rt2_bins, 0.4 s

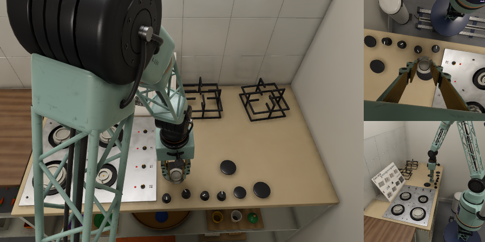R 494 -221 88, 0 -3 -100, -3 100 -3, 47. Camera 30 -202 1005, 61 -4 -79, -3 -100 3

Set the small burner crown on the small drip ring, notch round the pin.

0 138 214 128 128 128 185 193
